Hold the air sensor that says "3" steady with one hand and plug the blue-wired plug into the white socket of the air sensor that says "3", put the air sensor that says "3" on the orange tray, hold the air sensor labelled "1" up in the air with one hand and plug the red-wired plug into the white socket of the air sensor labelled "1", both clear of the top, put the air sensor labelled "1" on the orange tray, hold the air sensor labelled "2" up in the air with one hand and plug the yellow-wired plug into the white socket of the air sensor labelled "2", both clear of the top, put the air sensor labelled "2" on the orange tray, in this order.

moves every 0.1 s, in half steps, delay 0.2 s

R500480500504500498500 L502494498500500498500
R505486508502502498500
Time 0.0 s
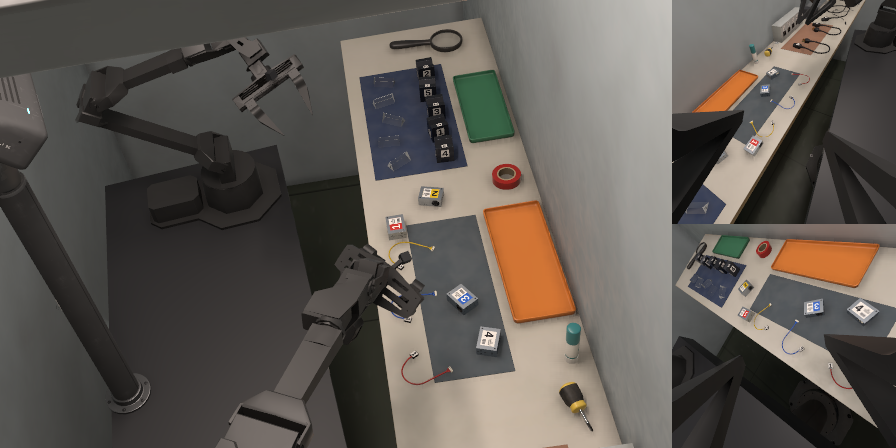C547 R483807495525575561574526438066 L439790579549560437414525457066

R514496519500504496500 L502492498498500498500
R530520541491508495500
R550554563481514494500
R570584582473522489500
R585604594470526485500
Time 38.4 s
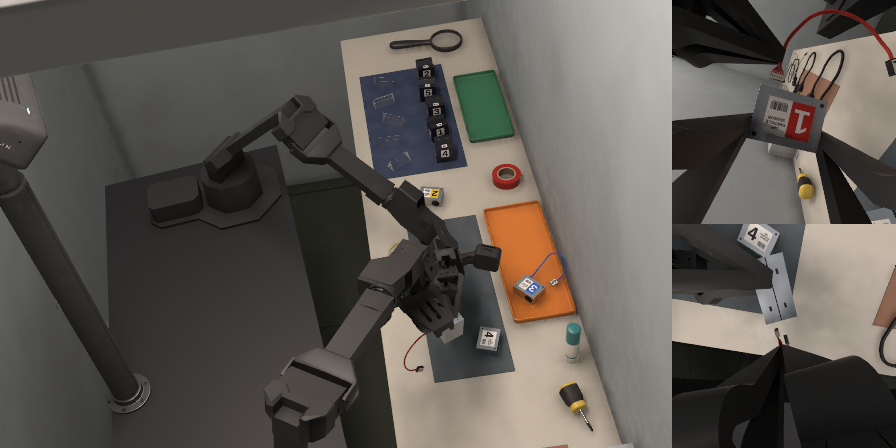C547 R494827478506600497547494412001 L502833483509512401489599511049

R509488507504500496500
R513490511
R513490511503500494500
hold
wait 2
R505486508506500497500
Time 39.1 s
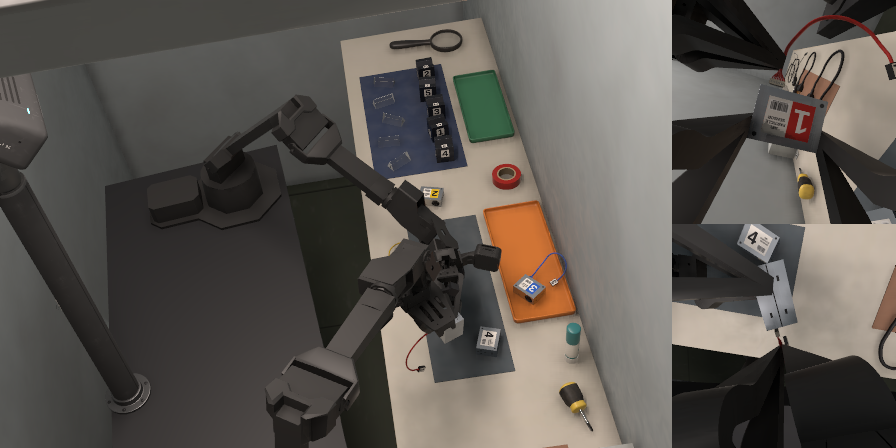C547 R495828479507600496548493412001 L502833483509512401489599511049

hold
hold
hold
hold
R507478505508500495500
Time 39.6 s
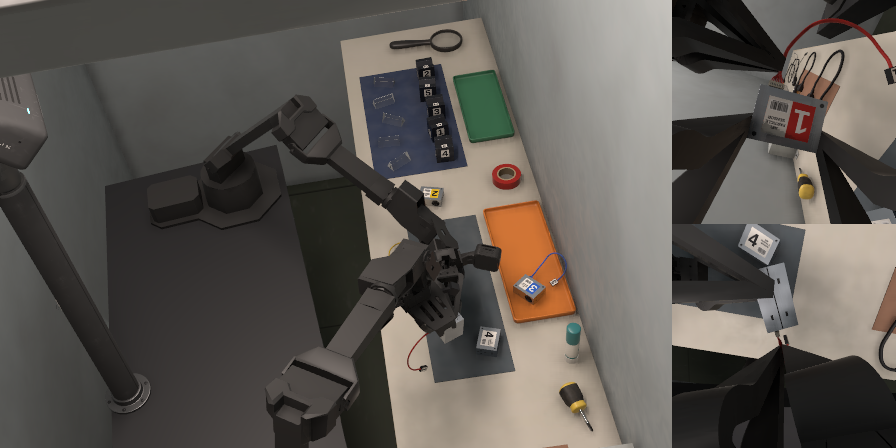C547 R495828479507600497548494412001 L502833483509512401489599511049

R509472507509500493500
hold
R508470503
R506470503
R506470503508500495500
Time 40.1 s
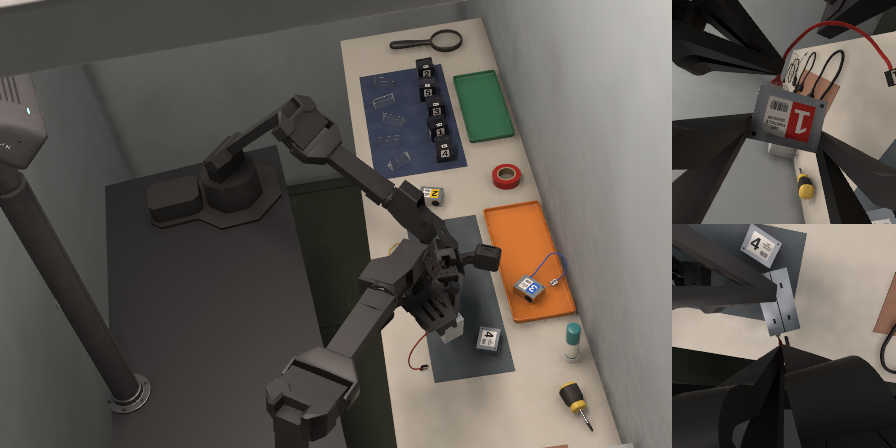C547 R496828480508600498548494412001 L502833483509512401489599511049

hold
hold
hold
hold
R506472503510500497500
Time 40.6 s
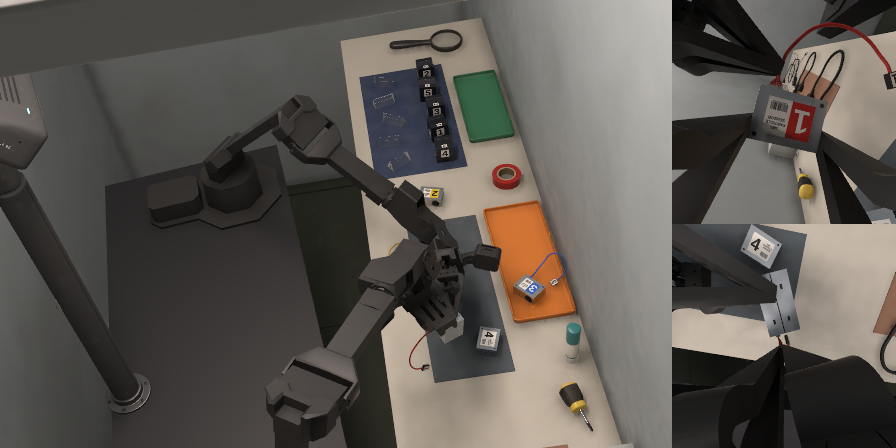C547 R496828480509600498548494412001 L502833483509512401489599511049

R509474505512498501500 L498454496495502494500
R518470504514500499500 L474454480495508492500
R530466503516502496500 L446454463495516490500
R545460504517504490500 L418454444495522488500
R557456503519506488500 L395456428495528488500
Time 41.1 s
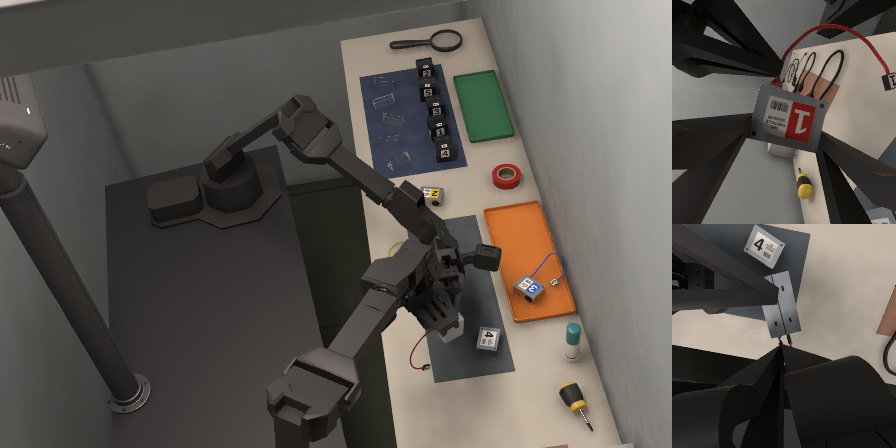C547 R496828480506600500548497413001 L502833483509512401489599511049

R559456502 L390456424495530488500
hold
R556456499515506485500
L388458420
hold
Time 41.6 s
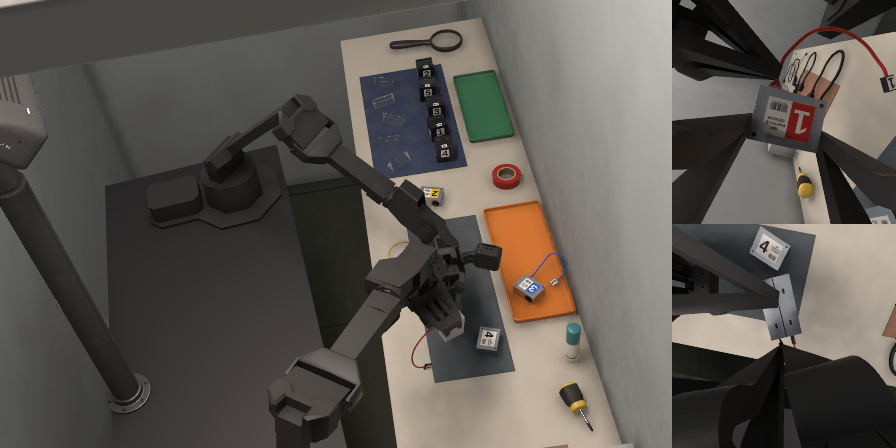C547 R497828481505600503549500413001 L503833484508512401488599511049

R554458495 L386458419
hold
hold
hold
R541462492509506485500 L403458431497526488500
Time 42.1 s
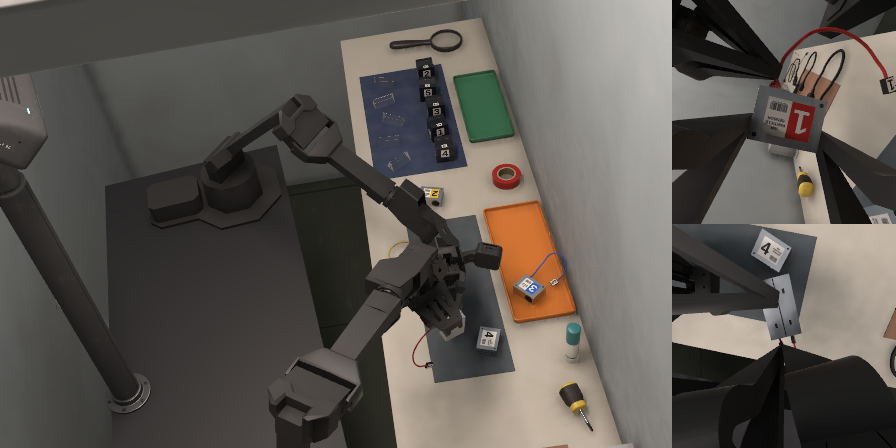C547 R497828481505600504549501413001 L503833484509511401488599510049

R531464491505506487500 L422458443495520488500
R519468492503504488500 L443458455495514490500
R507470491499504490500 L465458469495508490500
R499474490497502490500 L489458485495502492500
R491476491497502492500 L508456499495498492500
R491476493497500494500 L515456505
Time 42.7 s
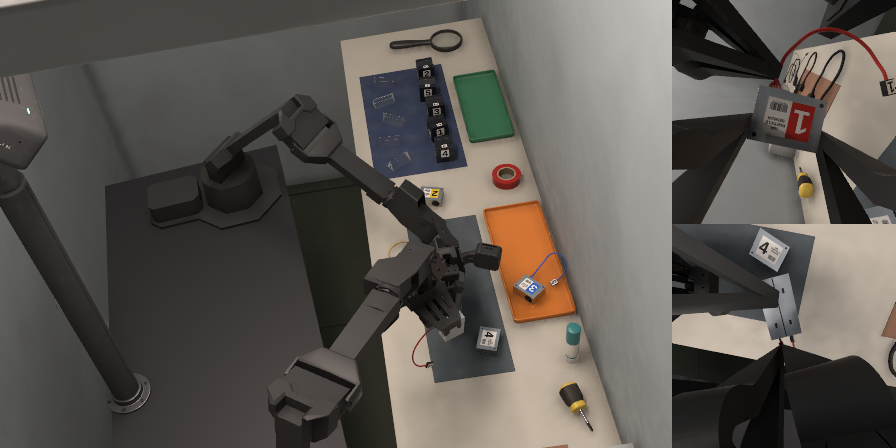C547 R496827481506600502548498412001 L503833484509511401489599510049

R491476495 L515456507495496494500
hold
hold
hold
hold
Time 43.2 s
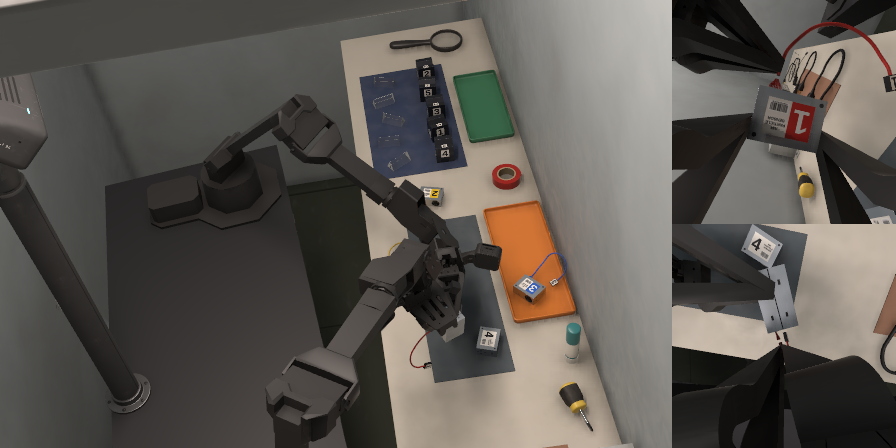C547 R496828480508600498548494412001 L503833484509512401489599511049

hold
hold
R498474502506500497521 L506456501493500495500
R502472502 L502456500
hold
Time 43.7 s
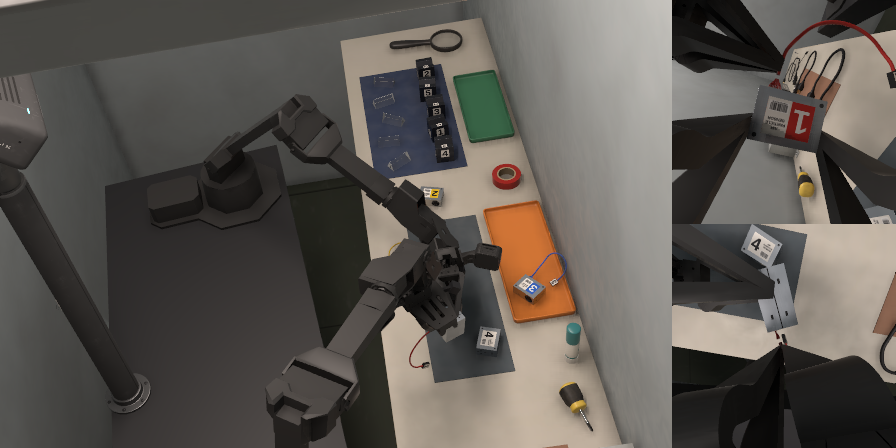C547 R496828480508600498548494412007 L503833484509512401489599511049

L500456496
hold
hold
hold
hold
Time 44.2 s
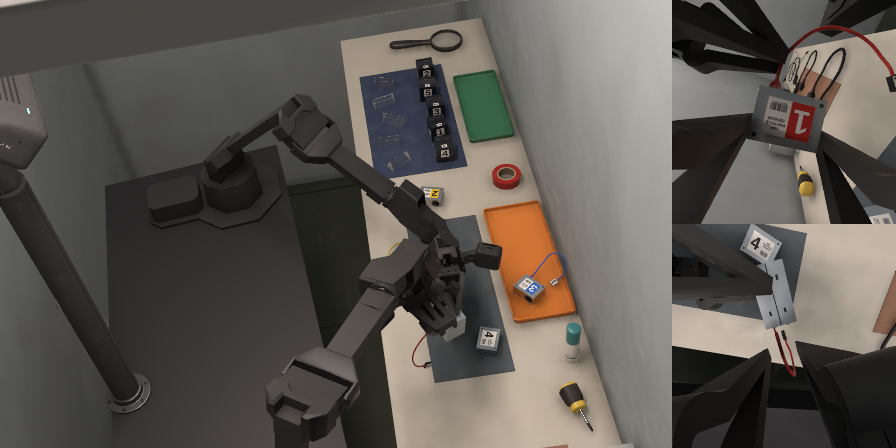C547 R496828479508600498548494412022 L503833484509512401489599510049

R498452500510502495500
R496434496512506495500
R495428486512518495500
R498426478512532495500 L500454498495502492500
R505434471514552497500 L505446508498502480500
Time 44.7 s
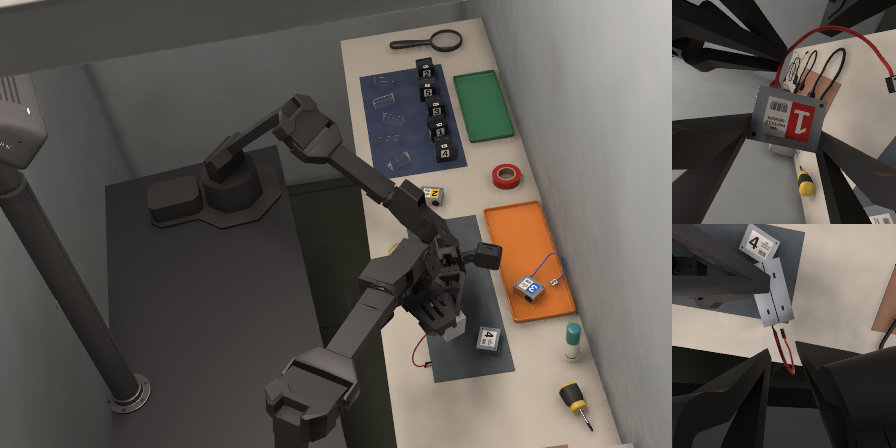C547 R495826478508600497545494411022 L503833484509512401489599510049

R515444466516568496500 L510436521503506466500
R523462464518584496500 L520428542512512437500
R531478463518592496500 L528420564520518412500
R535490464518596496500 L536410579527526389500
R537496464516594498500 L539412591532530378500
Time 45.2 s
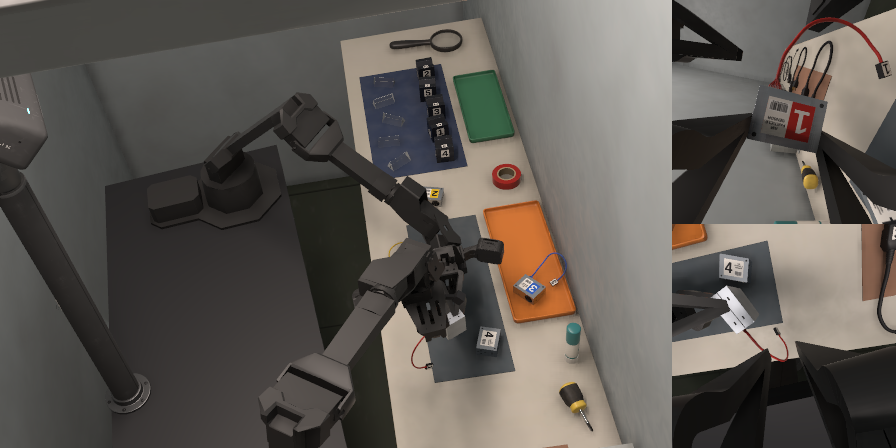C547 R498822473508600499501499400022 L504835488507519402511598519049

R535496464516590498500 L540418597538536374500
R533494467516586498500 L540424601542540373500
R529490471516576496500 L542426600544546375500
R526488475514564495500 L542428602546548377500
R520484480512550495500 L544430602551552381500
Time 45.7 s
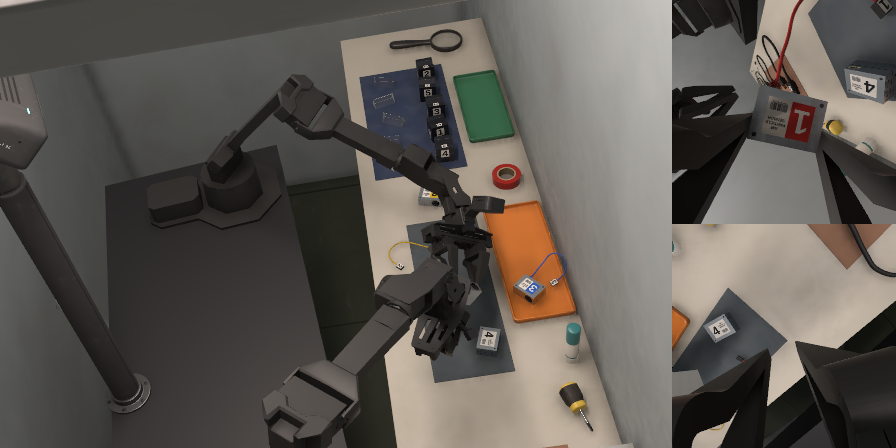C547 R504827467507600500443504418022 L511833506505542410580553529049

R517482484512540495500 L544432604553556384500
R513478489510530495500 L542432606557560388500
R511476491510524495500 L543432608560564392500
L545430610564568397500
L547428610569570405500
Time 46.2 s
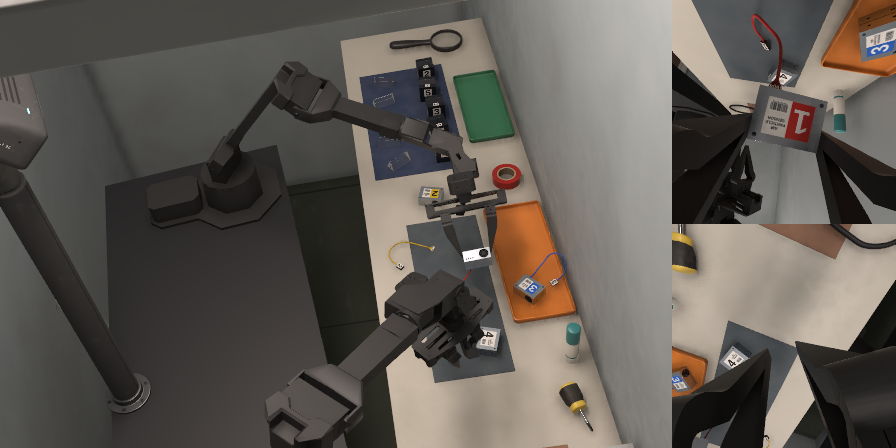C547 R507830464507600500423506437022 L518833526511569428598480496049

L549428610574572410500
L549434610576574418500
L549450612582578430500
L547470612587580439500
L545492612590582451500
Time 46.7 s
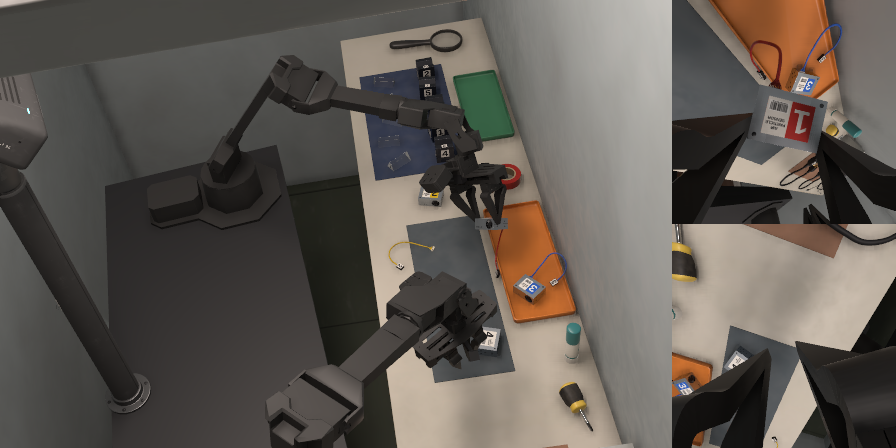C547 R508830464507600500421506439022 L526833547523589461558455433049

L542518606588580459500
L536552585574566473500
L528588560557548482500
L515608533533528489500
L507608511
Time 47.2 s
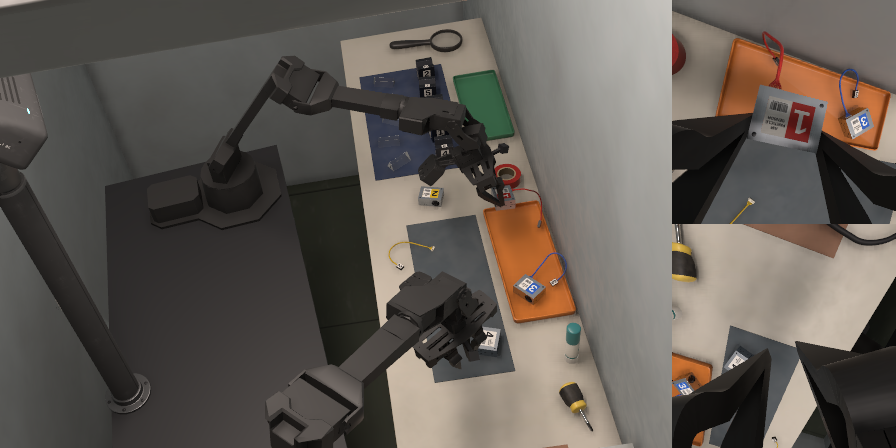C547 R508830464507600500421506439022 L534841566535594497507494400049

L504590500
L504570496
L506546497
L506528501
hold
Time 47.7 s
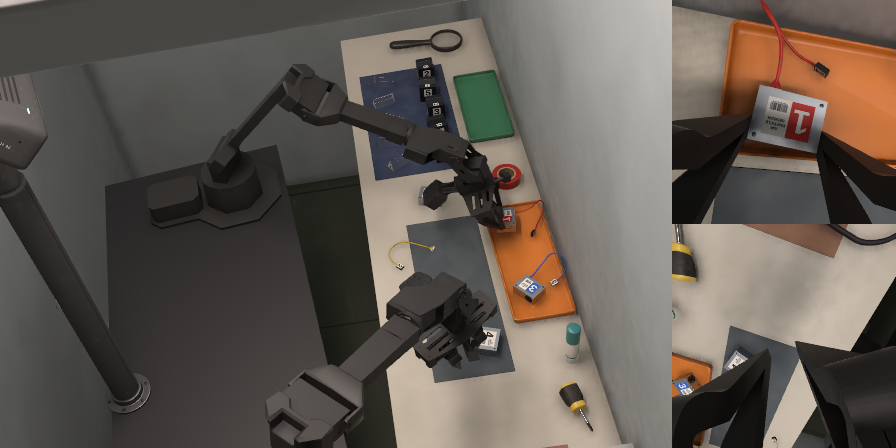C547 R508830464507600500421506439022 L534860568537593501501501400049

hold
L504496504
hold
hold
hold
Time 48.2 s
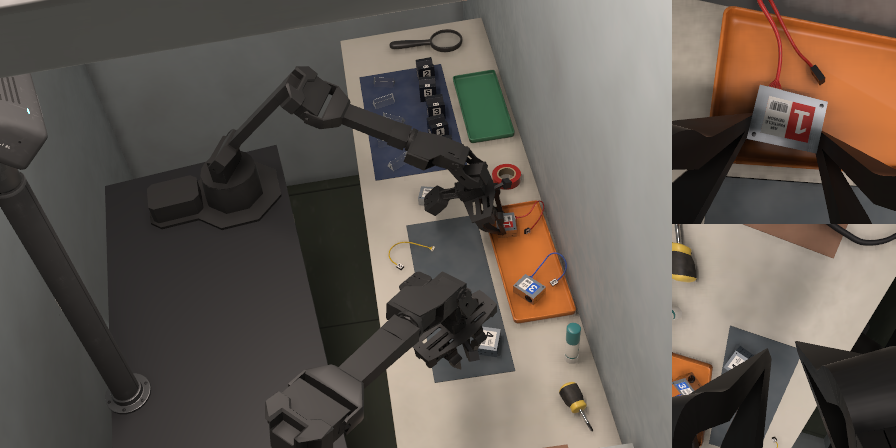C547 R508830464507600500421506439022 L535862568538593501501501400049

hold
hold
hold
hold
hold
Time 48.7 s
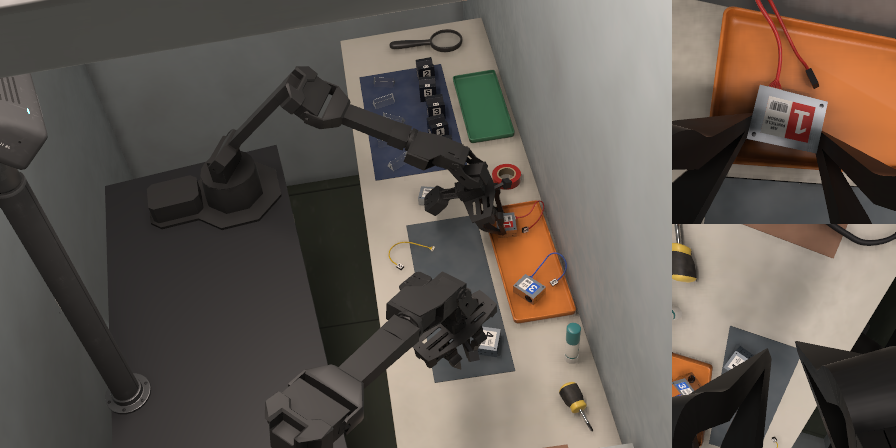C547 R508830464507600500421506439022 L535862568538593501501501400049

hold
L508470497497500494500
hold
hold
hold
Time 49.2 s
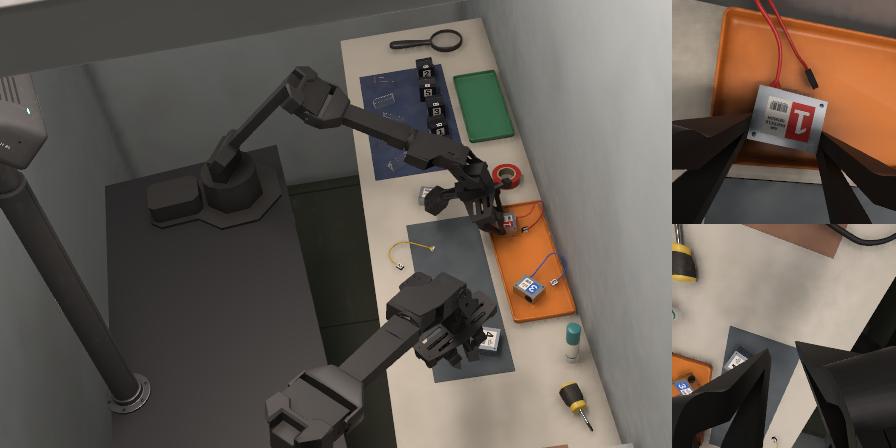C547 R508830464507600500421506439022 L535862568538593501501501400049

hold
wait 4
L508470497497500494514
hold
hold
hold
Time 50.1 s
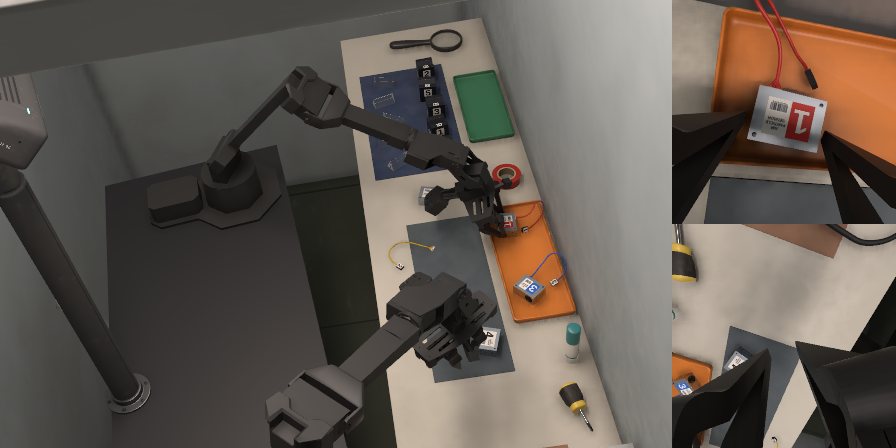C547 R508830464507600500421506439022 L535862568538593501501501400063

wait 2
L504442498
L500412496497500492500
L494362497497500490500
L491312495493494487500
L485306493479466486500
L477326494465432487500
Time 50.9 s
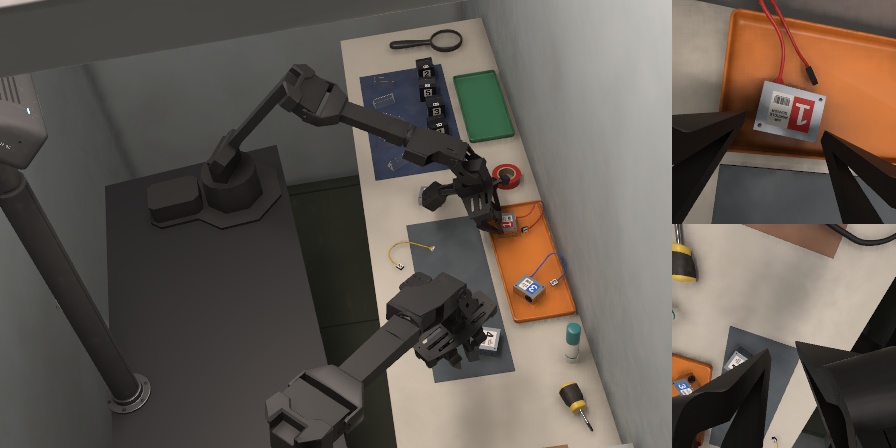C547 R508830464507600500421506439022 L532854568536593502501501400063

L473370493451402491500
L471406491443386493500
L467436489439380496500
L465450489439376496500
L467454489439376496500
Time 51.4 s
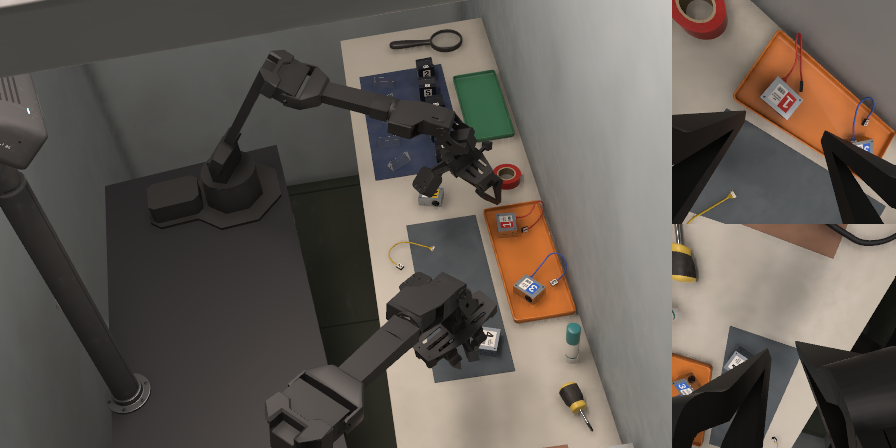C547 R508830464507600500421506439022 L527839568536593499560476424063

L467454489439374496500
L467454489440376498500
L467454489440376498500
L467456489440376500500
L467456489440374500500
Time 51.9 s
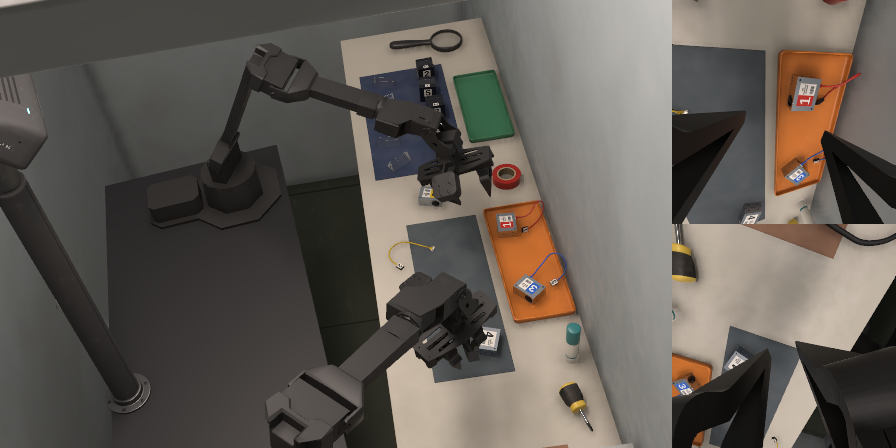C547 R507830464507600500421506439022 L520840567535594495593466511063

L467458491440374502500
L467458491442374502500
L469458491442376502500
L469458491442376504500
L467460491440376504500
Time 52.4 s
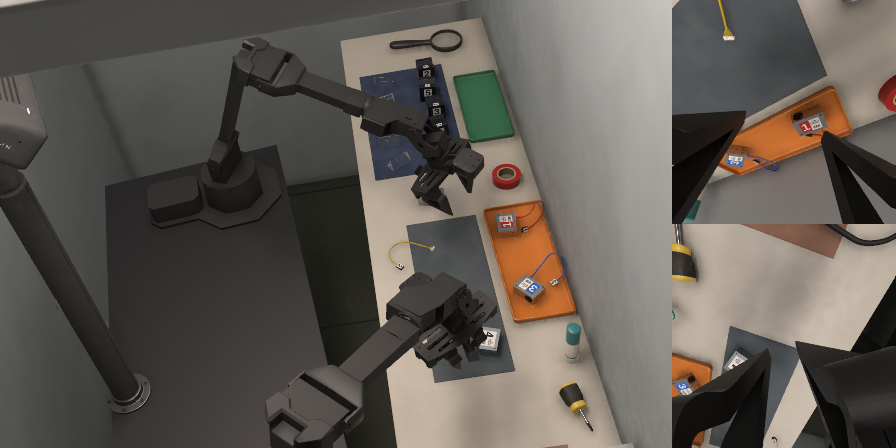C547 R507830464507600500421506439022 L513840566535593492546490588063

L467462489440374506500
L467462489440374506500
L467462489440376508500
L467462491440376508500
L467464491441376510500
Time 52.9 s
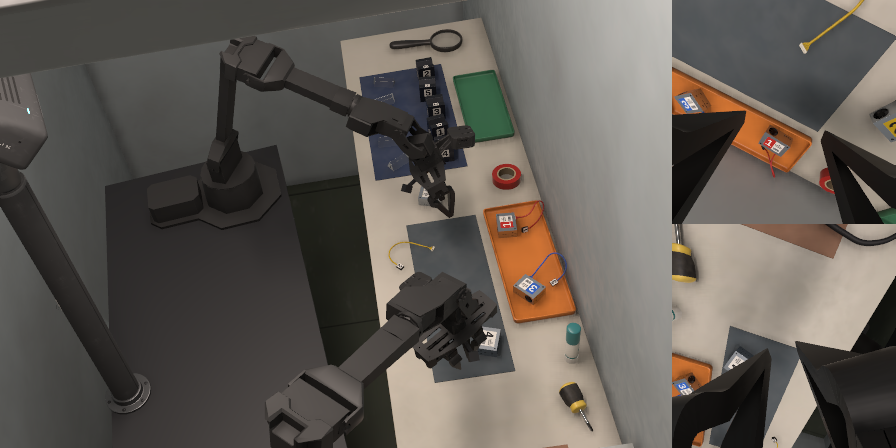C547 R507830464507600500421506439022 L506841565535593489460526588063

L467464491441376510500
L467466491441376512500
L467466491441376512500
L467466491441376514500
L467468489441376514500
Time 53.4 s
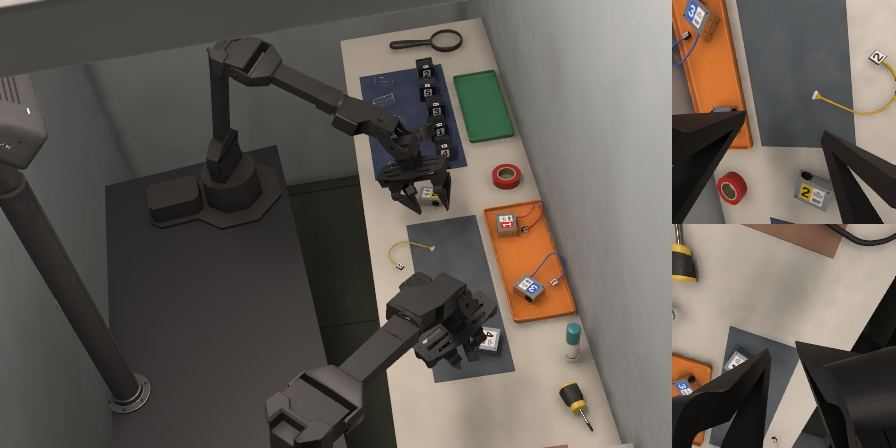C547 R507830464507600500421506439022 L499841564535592485408537511063

L469470489441378516500
L469482489443384516500
L473500491449394515500
L479534492461420512500
L487562493475448508500
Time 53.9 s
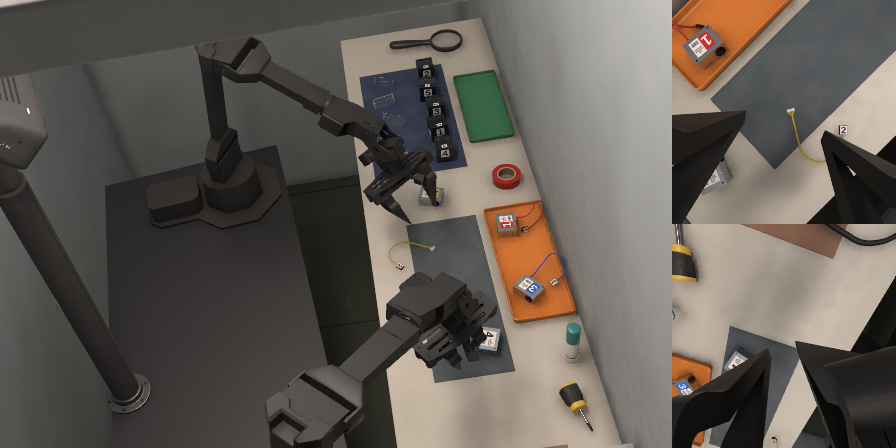C547 R507830464507600500421506439022 L493843563535592482432512428063

L491564495486474505500
L494558497
L498534496
hold
hold
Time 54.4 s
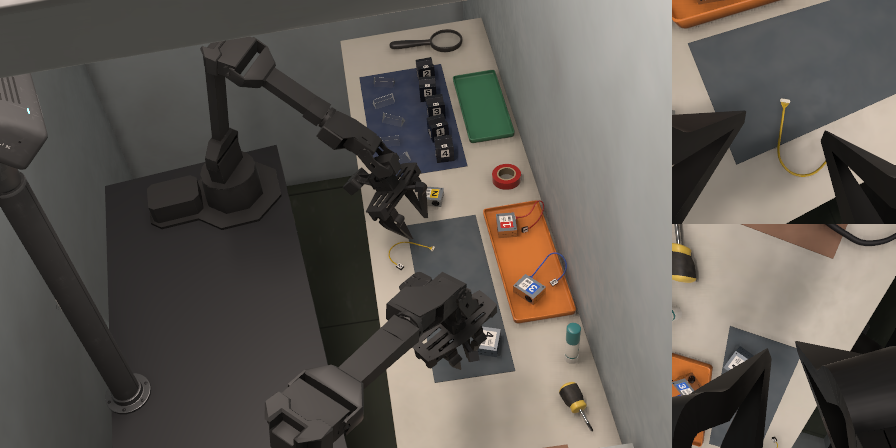C547 R507830464507600500421506439022 L491853562535592480450500413063

hold
L505498493498500496460
L511502491498502496460
L517514488498502496477
L521528486
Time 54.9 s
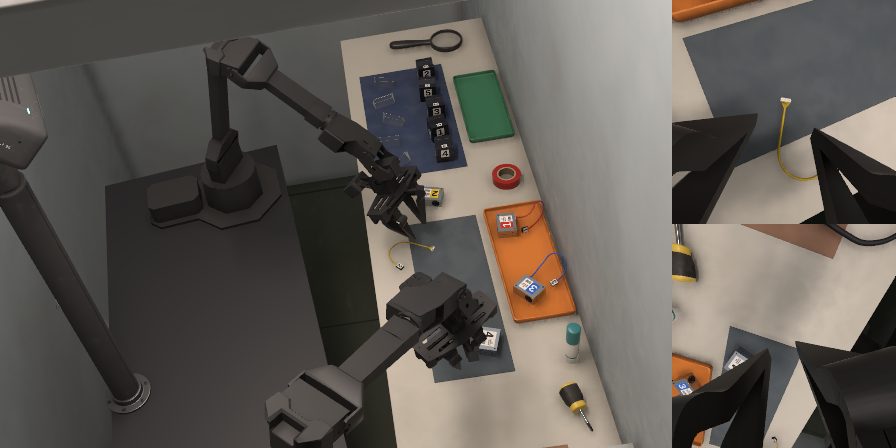C547 R507830464507600500421506439022 L491855562536591480450500413023

L521532484498502496500
L519534484
L511532487498502498500
L505528491498502498500
L505518493
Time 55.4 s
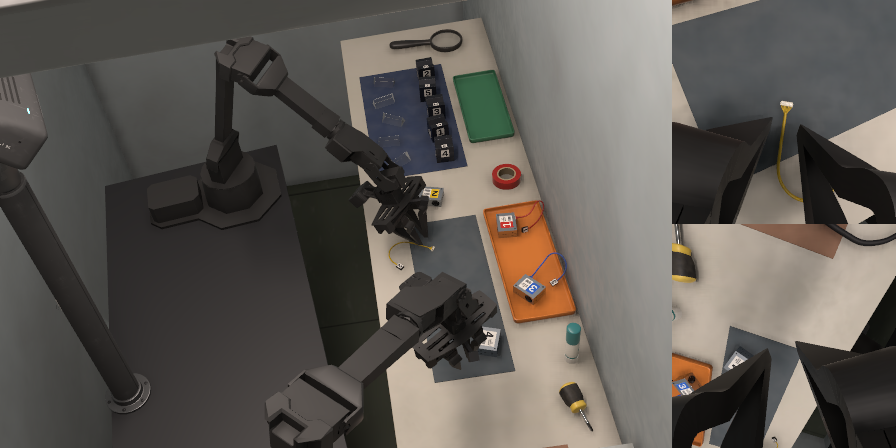C547 R507830464507600500421506439022 L493862561535591479449500414022

L503510494
hold
L502504496
hold
hold
L502504496500500500484
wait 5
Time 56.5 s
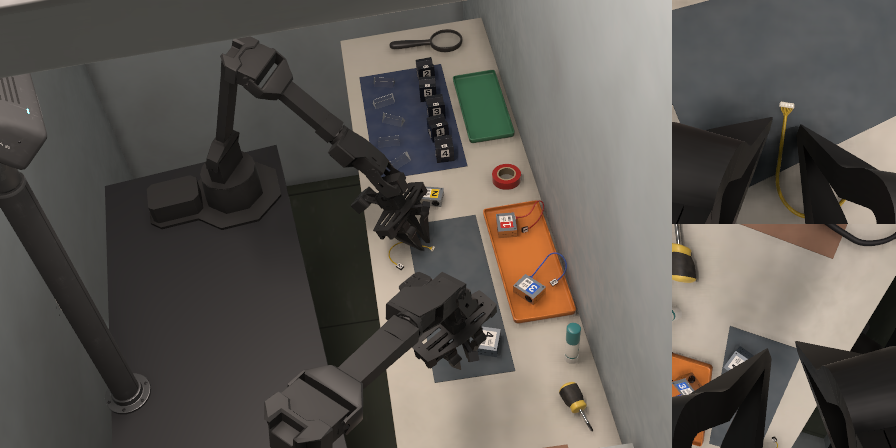C547 R507830464507600501421506439022 L493865560535591479449500414022

L495504486498504500497
hold
L495504486498502500505
hold
hold
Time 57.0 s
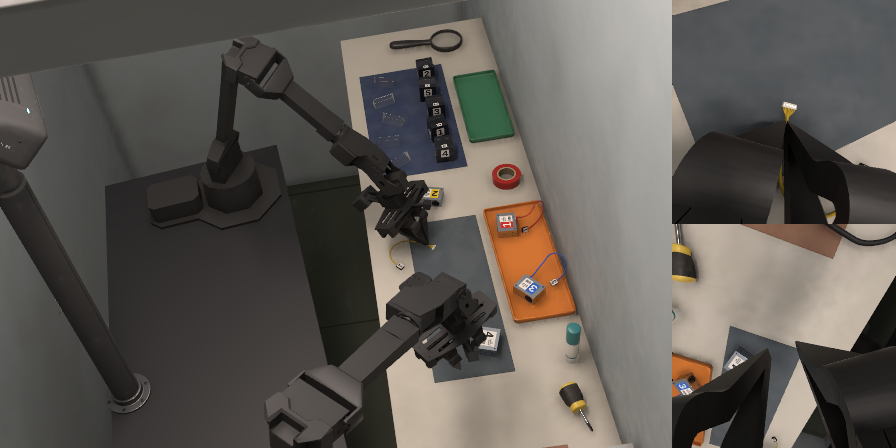C547 R507830464507600501421506439022 L494865561536591479449500414001

hold
L495504488500502500500
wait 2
L501494486
L506486479498502498500
L509480465498506498500
L511476449498508496500
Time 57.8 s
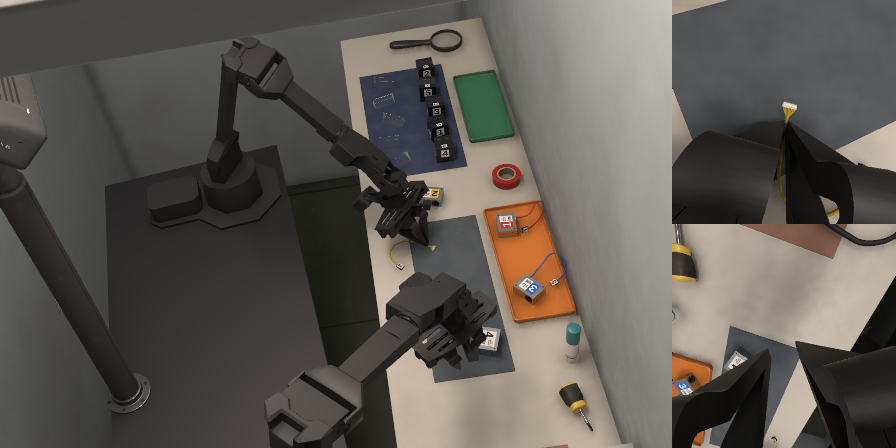C547 R507830464507600501421506439022 L494865561536591479449500414003

L512474435500510496500
L512476420500512496500
L513480408500516498500
L512484400500518498500
L512486398500518498500
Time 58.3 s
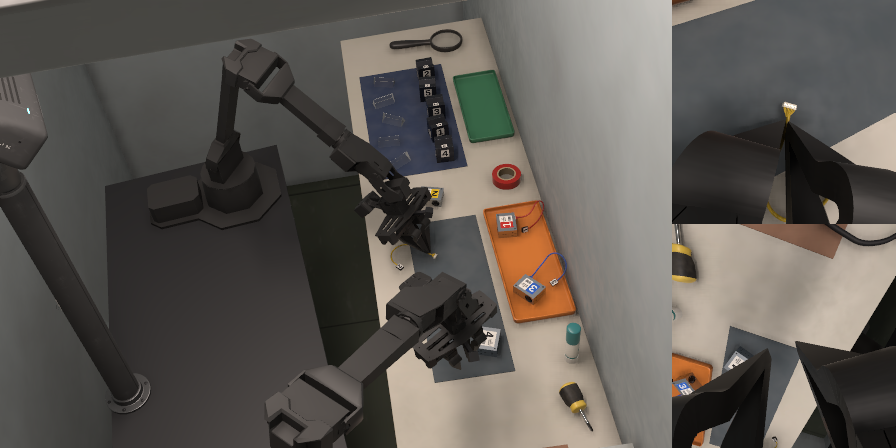C547 R507830464507600501421506439022 L495862551535591477444500417002

L512486396500516498500
L512486396500516498500
L512488394498516498500
L510488395498516496500
L510488397498516496500
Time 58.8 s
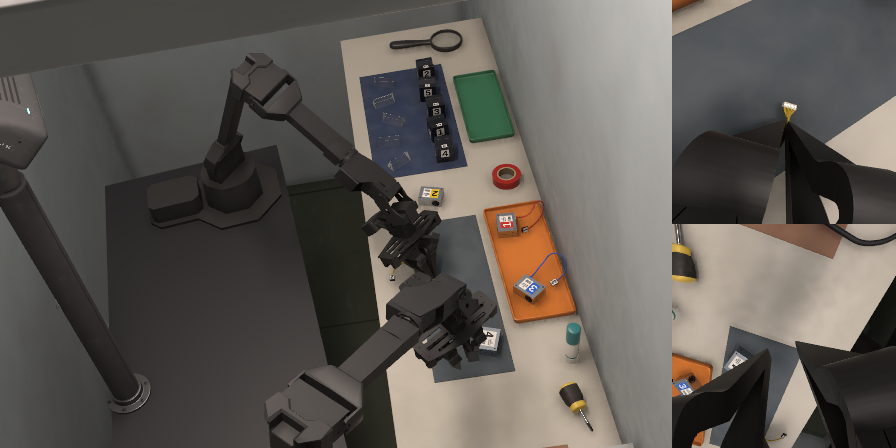C547 R507830464507600501421506439022 L496862533531591474436500424002

L510488397500516496500
L510488399500516498500
L511490403500516498500
L509492411498514498500
L509496423498512496500
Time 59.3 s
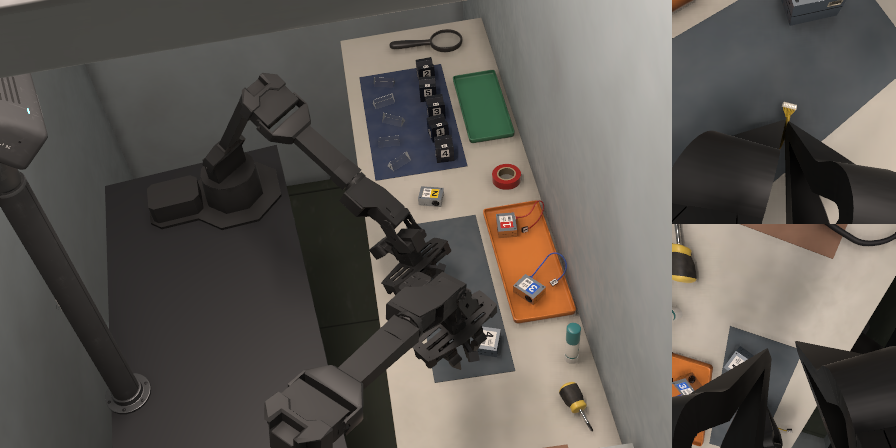C547 R507830464507600501421506439022 L498862514529591471428501431002

L506498435496510496500
L505498451
L505496465
L506492477
L505488485498502498500
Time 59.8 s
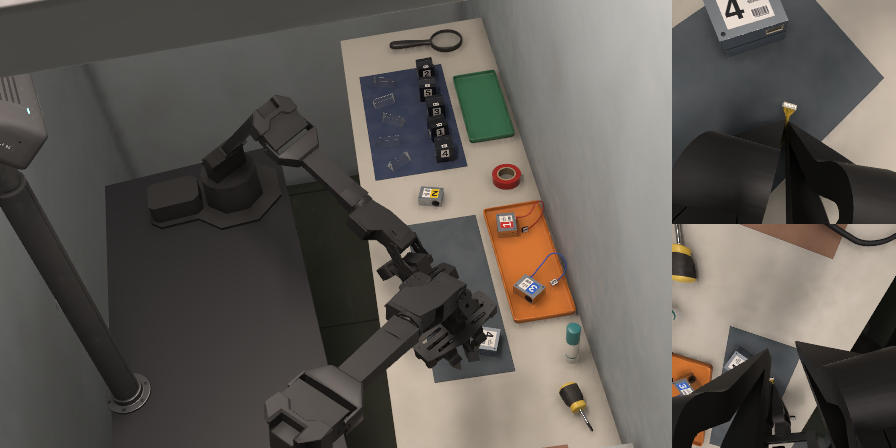C547 R507830464507600501421506439022 L498864503527591469423501436002

hold
hold
hold
L507468493495500494500
hold
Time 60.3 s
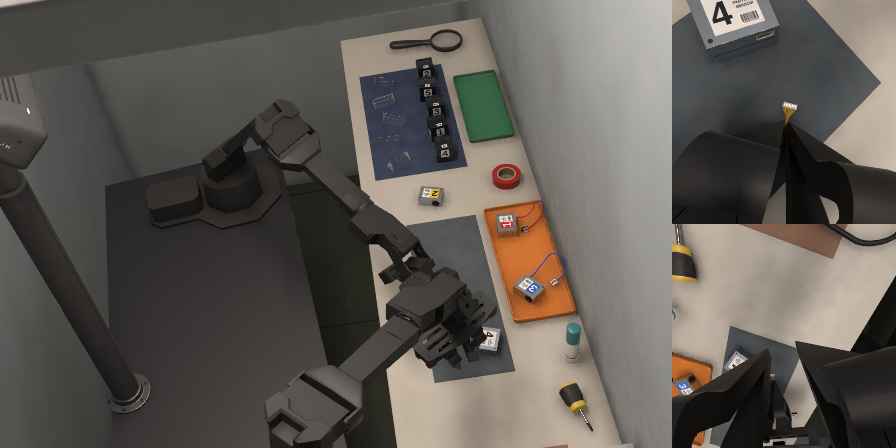C547 R507830464507600501421506439022 L499865502527591469423501436002

hold
hold
hold
hold
hold
hold
L507468493495500494520
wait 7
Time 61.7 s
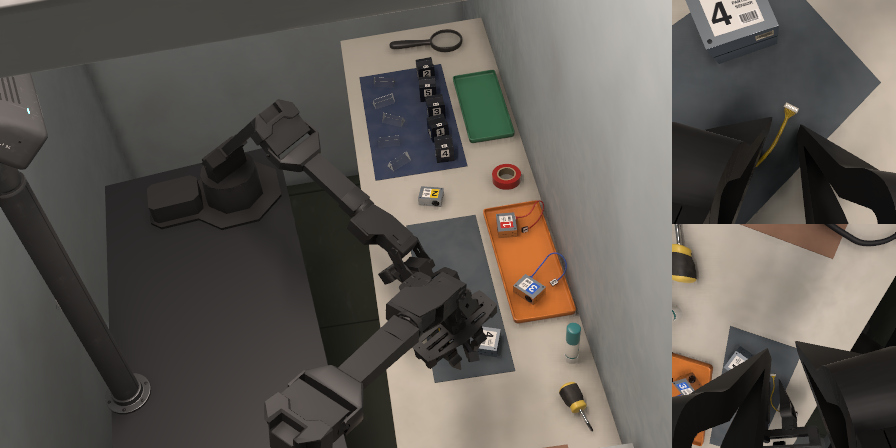C547 R507830464507600501421506439022 L499865501527591469423501436022

hold
hold
hold
L504440498493500495540
R500470502508500495500 L502408504493498493540
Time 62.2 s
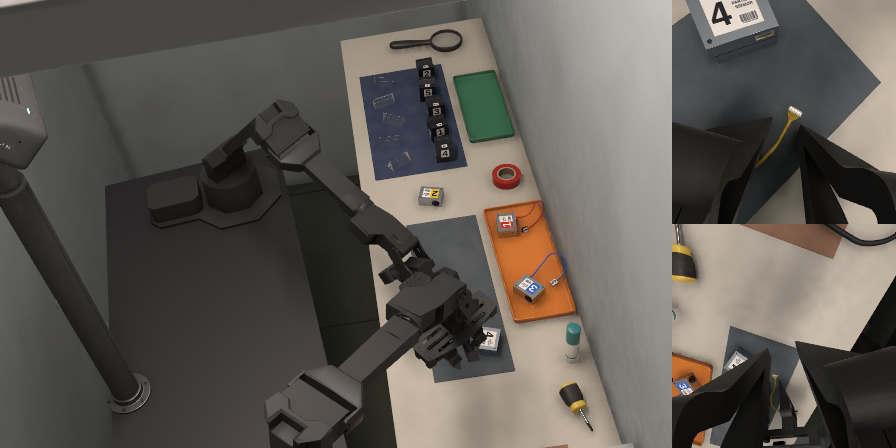C547 R507830464507600501421506439022 L499865501527591469423501436022

L501360510491498493532
L504318518493502489500
L504314538508532479500
L504340562529566469500
L506378582545596464500
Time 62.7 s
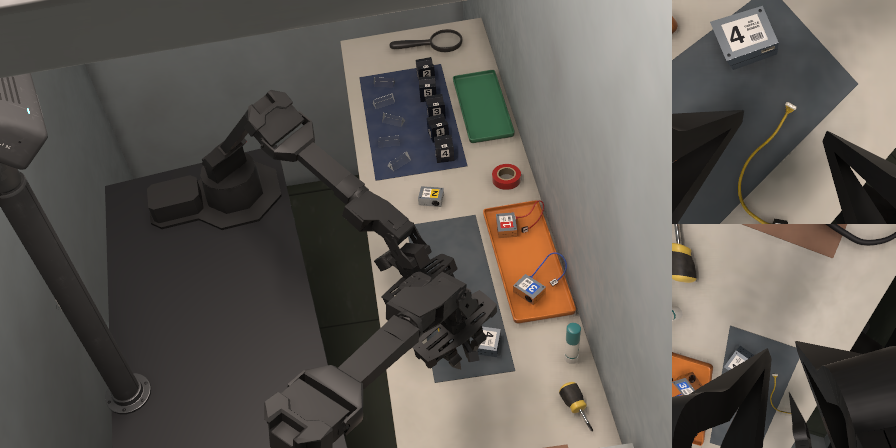C547 R507830464507600501421506440022 L497851505526592470421503439066

L509412594553610463500
L507434598557616468500
L507444598558618472500
L508446600558618476500
L508444602558620480500
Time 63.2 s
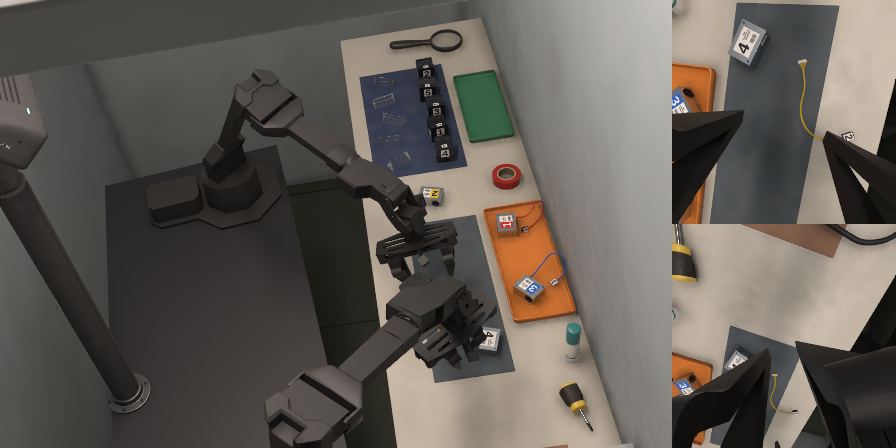C547 R507830464507600501421506440022 L498842521527595485406529516066

L508442602559620486500
R500472504506500495500 L508442604559622490500
R498482518504502498500 L506444604558622496500
R496494539502506500500 L504446604557620503500
R487508578498512500500 L504448604557620509500
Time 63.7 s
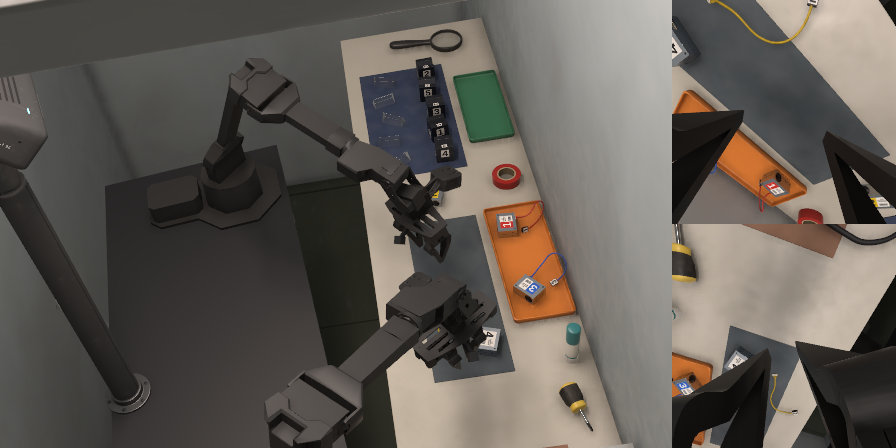C547 R507830464507600501420506440022 L498840540526596504457508590066

R479522613496518500500 L504448604557620513500
R470530642496524498500 L504450604556620519500
R465536656498528496500 L504450606556618523500
R467546652498528496500 L502452606555616529500
R471556633498526496500 L502454606554616535500
